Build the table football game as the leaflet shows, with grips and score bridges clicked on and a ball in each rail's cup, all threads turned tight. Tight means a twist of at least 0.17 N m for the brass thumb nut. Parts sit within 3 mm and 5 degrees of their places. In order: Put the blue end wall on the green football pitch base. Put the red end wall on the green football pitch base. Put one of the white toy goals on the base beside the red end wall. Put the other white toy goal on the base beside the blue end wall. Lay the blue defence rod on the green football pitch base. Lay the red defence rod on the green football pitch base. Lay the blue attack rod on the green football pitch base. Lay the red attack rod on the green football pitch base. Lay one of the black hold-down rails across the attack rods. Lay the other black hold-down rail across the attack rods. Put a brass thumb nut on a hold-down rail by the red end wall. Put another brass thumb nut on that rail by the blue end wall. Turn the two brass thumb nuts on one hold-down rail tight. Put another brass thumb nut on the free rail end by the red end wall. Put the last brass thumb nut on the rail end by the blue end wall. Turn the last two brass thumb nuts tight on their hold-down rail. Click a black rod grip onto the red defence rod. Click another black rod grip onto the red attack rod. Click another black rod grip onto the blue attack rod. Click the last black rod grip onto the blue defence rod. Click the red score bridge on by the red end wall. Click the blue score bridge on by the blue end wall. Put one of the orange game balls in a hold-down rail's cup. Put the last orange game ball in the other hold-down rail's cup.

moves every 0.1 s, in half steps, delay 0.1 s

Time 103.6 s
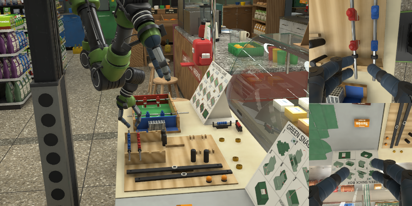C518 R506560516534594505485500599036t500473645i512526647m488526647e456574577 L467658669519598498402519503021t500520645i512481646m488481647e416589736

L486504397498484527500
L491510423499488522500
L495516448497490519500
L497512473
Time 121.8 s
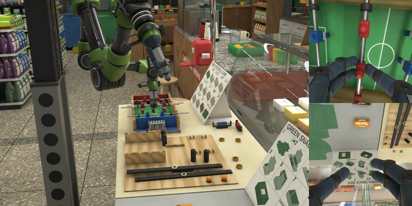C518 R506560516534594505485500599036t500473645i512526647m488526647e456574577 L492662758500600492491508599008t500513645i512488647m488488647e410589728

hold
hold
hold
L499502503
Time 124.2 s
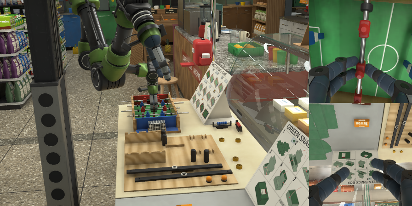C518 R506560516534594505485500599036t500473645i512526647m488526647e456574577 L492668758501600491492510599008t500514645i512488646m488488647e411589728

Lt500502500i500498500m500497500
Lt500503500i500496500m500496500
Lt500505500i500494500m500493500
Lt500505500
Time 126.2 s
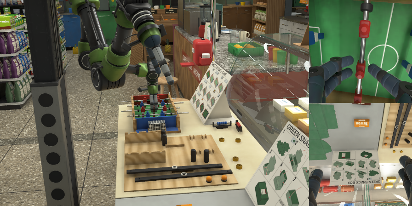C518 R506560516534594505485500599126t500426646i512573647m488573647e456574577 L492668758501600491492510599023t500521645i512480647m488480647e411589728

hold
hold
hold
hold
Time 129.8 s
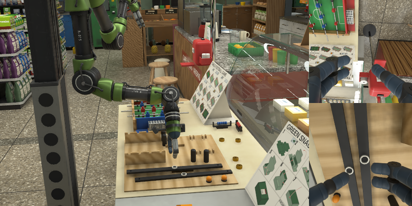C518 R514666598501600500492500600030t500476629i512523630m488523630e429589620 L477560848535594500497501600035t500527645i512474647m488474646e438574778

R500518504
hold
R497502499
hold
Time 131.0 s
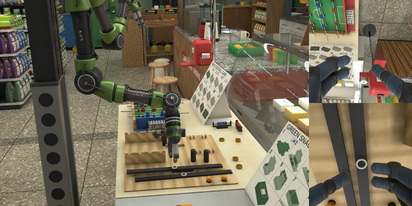C518 R514671599500600500492500600030t500476629i512523630m488523630e430589620 L477560848535594500497501600035t500527645i512474647m488474646e438574778

hold
hold
hold
hold
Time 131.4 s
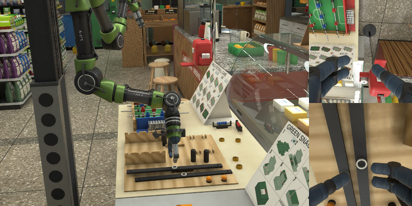C518 R514671599500600500492500600030t500476629i512523630m488523630e430589620 L477560848535594500497501600035t500527645i512474647m488474646e438574778

hold
hold
hold
R499518498
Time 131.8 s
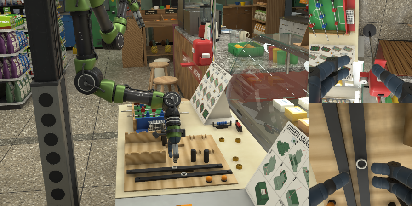C518 R514671599500600500492500600030t500476629i512523630m488523630e430589620 L477560848535594500497501600035t500527645i512474647m488474646e438574778

R499538498t500504500i500496500m500496500
R499548498t500505500i500495500m500495500
R499542498500500500500
R499526498t500505500i500495500m500495500
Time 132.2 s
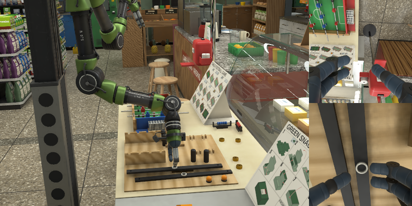C518 R514676599500600500492500600025t500479629i512521630m488521630e432589620 L477560848535594500497501600035t500527645i512474647m488474646e438574778

R497512499t500505500i500495500m500495500
Rt500505500i500495500m500495500
Rt500505500i500495500m500495500
Rt500505500i500495500m500495500
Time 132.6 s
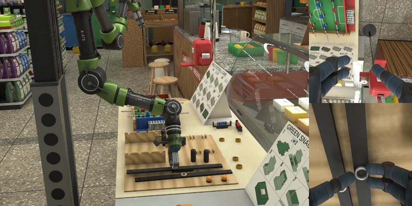C518 R514679599500600500492500600014t500484629i512515630m488515630e434589620 L477560848535594500497501600035t500527645i512474647m488474646e438574778

Rt500501499i500499499m500499499
Rt500504497i500497498m500497498
Rt500508494i500494496m500494496
Rt500509493i500493496
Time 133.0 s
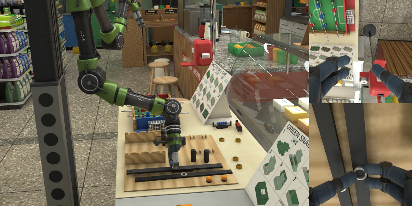C518 R514679599500600500492500600010t500486629i512513630m488513630e434589620 L477560848535594500497501600035t500527645i512474647m488474646e438574778

Rt500510494i500492496m500492496
hold
hold
hold
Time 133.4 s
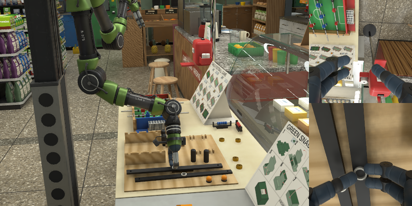C518 R514679599500600500492500600010t500487628i512513630m488513630e434589620 L477560848535594500497501600035t500527645i512474647m488474646e438574778

hold
hold
hold
hold
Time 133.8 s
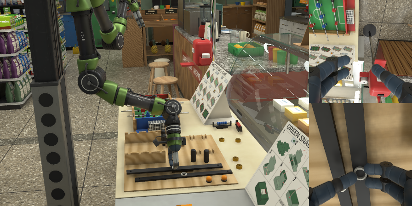C518 R514679599500600500492500600010t500487628i512513630m488513630e434589620 L477560848535594500497501600035t500527645i512474647m488474646e438574778

hold
R496480502
R494460507500502500500
R485442531500512500500
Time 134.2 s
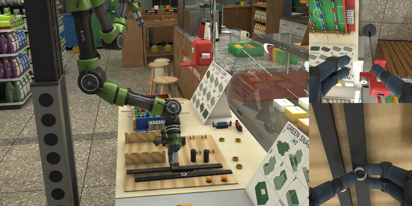C518 R514679599500600500492500600010t500487628i512513630m488513630e433589620 L477560848535594500497501600035t500527645i512474647m488474646e438574778

R476436556500522500500
R470440572501528502500
R470450572501530502500
R476464560501524502500
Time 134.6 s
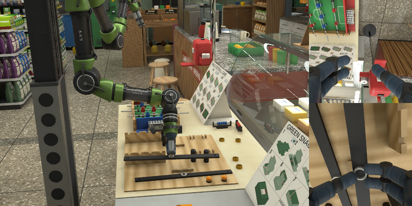C518 R511668608500600499503501600010t500487628i512513630m488513630e428589620 L477560848535594500497501600035t500527645i512474647m488474646e438574778

R482474545502518499500
R491484524
R495492509
hold
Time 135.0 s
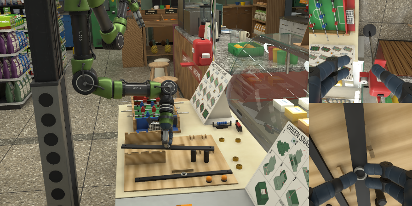C518 R507663617500600499515501599010t500487628i512513630m488513630e427589620 L477560848535594500497501600035t500527645i512474647m488474646e438574778

R497498499501500502500
hold
R499500498
hold
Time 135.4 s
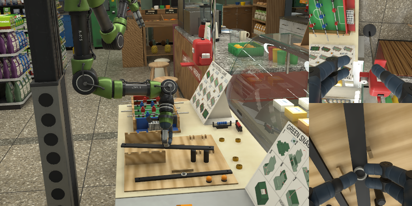C518 R507662617499600500515500599010t500487628i512513630m488513630e427589620 L477560848535594500497501600035t500527645i512474647m488474646e438574778

hold
B500503500
B500512500
B500524499
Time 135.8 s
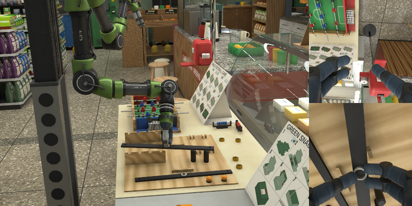C518 R507662617499600500515500599010t500487628i512513630m488513630e427589620 L477560848535594500497501600035t500527645i512474647m488474646e438574779

B499535499
B499544499
B499550499
B499553499
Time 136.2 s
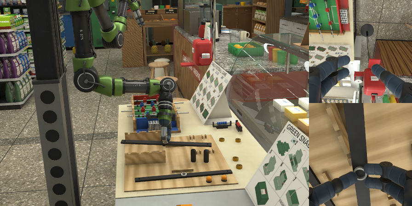C518 R506663630499600500516500599010t500487628i512513630m488513630e425589634 L476560861535594501497500600035t500527645i512474647m488474646e437574792

B499553499
B499550499
B499544499
B499536499
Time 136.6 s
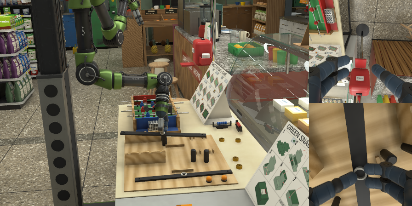C518 R503662654499600500516501599010t500487628i512513630m488513630e423589657 L474561885535594500498501600035t500527645i512474647m488474646e435574815

B500526499
B500515500
hold
hold
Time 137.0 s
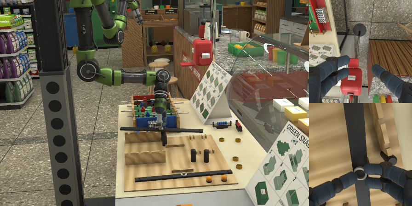C518 R502662666499600499516501599010t500487628i512513630m488513630e422589669 L473561897535594500498501600035t500527645i512474647m488474646e434574827

hold
hold
hold
hold
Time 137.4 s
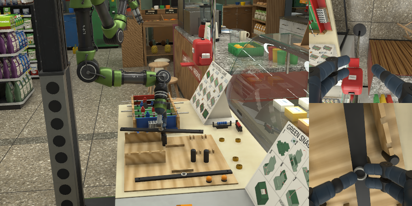C518 R502663664499600500516500599010t500487628i512513630m488513630e421589669 L473560895535594500498500600035t500527645i512474647m488474646e434574827

hold
hold
hold
hold
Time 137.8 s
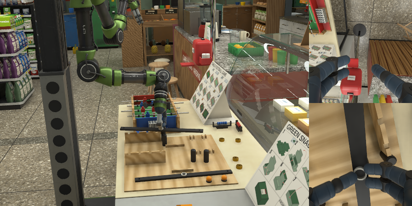C518 R502662666499600500516500599010t500487628i512513630m488513630e422589669 L473561897535594500498501600035t500527645i512474647m488474646e434574827

hold
hold
hold
hold
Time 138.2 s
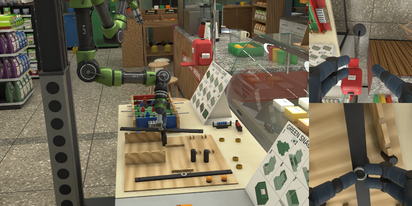C518 R502662665499600500516500599010t500487628i512513630m488513630e422589669 L473560896535594500498501600035t500527645i512474647m488474646e434574827

hold
hold
hold
hold
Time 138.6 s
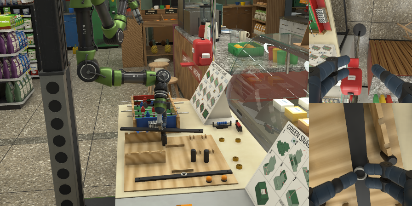C518 R502662665499600500516500599010t500487628i512513630m488513630e422589669 L473560896535594500498501600035t500527645i512474647m488474646e434574827

hold
hold
hold
hold
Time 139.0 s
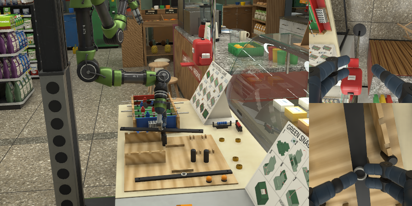C518 R502662665499600500516500599010t500487628i512513630m488513630e422589669 L473560896535594500498501600035t500527645i512474647m488474646e434574827

hold
R485500511504504498500
R469500529508510499500
R443500549514520498500
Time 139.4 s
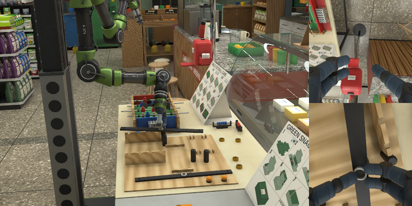C518 R501662666500600500517500599010t500487628i512513630m488513630e421589669 L473560896535594500498501600035t500527645i512474647m488474646e434574827

R422498562518528497500
R403496577524540494500
R394494592525550492500
R393492601523558492500
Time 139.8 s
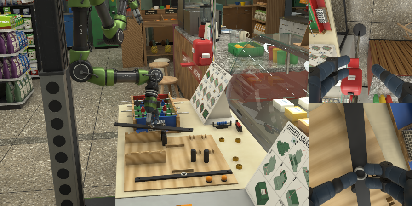C518 R489662677503599510532490594010t500487629i512513630m488513630e411588666 L473560896535594500498501600035t500527645i512474647m488474646e434574827

R400490606520562491500
R410486611517564493500
R420484613513564494500
R430482620507562497500
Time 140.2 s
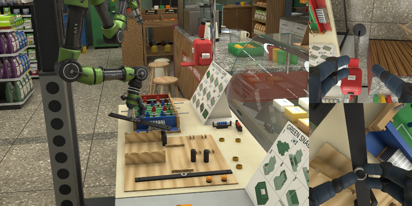C518 R472661696515597518563476574010t500487629i512513630m488513630e402585656 L473560896535594500498501600035t500527645i512474647m488474646e434574827

R438480625504562500500
R449478635502562504500
R460476644499562509500t500509495
R476476652499556513500
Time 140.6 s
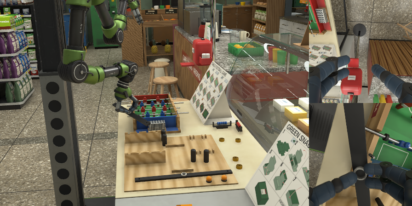C518 R461657718523596512585474545009t500487629i512513630m488513630e411586651 L473560896535594500498501600035t500527645i512474647m488474646e434574827

R488476653497550519500
R503480649497538523500
R516484639498528527500
R525492618500518524500
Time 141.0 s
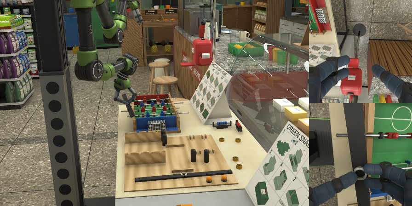C518 R457654744517599503597483516009t500486629i512513630m488513630e425589669 L473560896535594500498501600035t500527645i512474647m488474646e434574827

R527498597499510522500
R522508571499504518500
R516512547501502513500
R508510525
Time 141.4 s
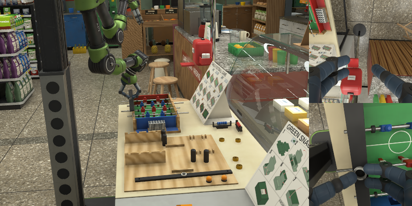C518 R461654763503600500600497508009t500486629i512513630m488513630e436586689 L473560896535594500498501600035t500527645i512474647m488474646e434574827

R503504507
hold
hold
hold
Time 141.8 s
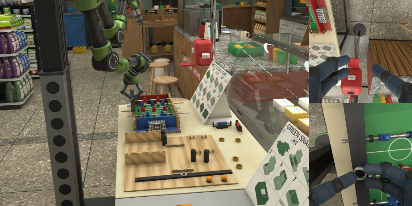C518 R462655767500600501600500508009t500486629i512513630m488513630e438585693 L473560896535594500498501600035t500527645i512474647m488474646e434574827

hold
hold
R497500499
R497504499500500504500
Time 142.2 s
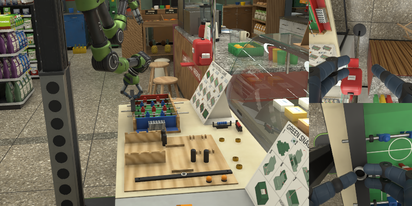C518 R463655767500600501600500508009t500486629i512513630m488513630e438585693 L473560896535594500498501600035t500527645i512474647m488474646e434574827

R499508498499500507500
R500510500499500509500
R500510500499500509500
R500510500499500509500
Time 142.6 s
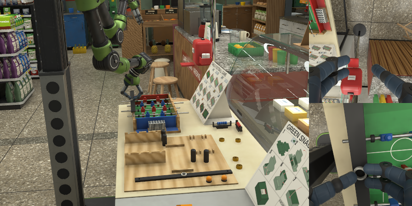C518 R462657767497600500600503508009t500486629i512513630m488513630e439584694 L473560896535594500498501600035t500527645i512474647m488474646e434574827

R499510498499500509500
R499510498
R499510498
R499510498
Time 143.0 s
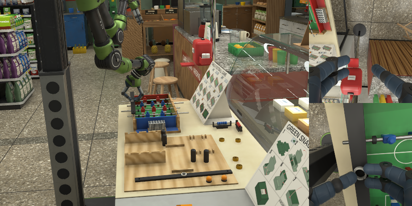C518 R463659767491600500599509508009t500486629i512513630m488513630e441583697 L473560896535594500498501600035t500527645i512474647m488474646e434574827

R499510498
R499510498
R499510498
R499512498
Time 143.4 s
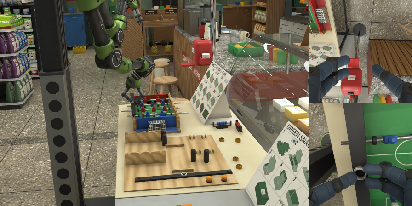C518 R463661767491600500599509508009t500486629i512513630m488513630e442583697 L473560896535594500498501600035t500527645i512474647m488474646e434574827

R497510499
R497510497
R497508497
R499506498
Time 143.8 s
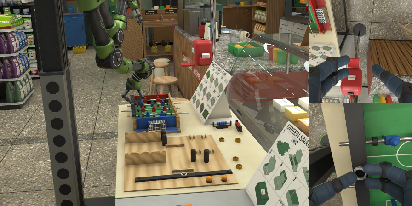C518 R463663767491600500599509508009t500486629i512513630m488513630e442583698 L473560896535594500498501600035t500527645i512474647m488474646e434574827

hold
hold
hold
hold
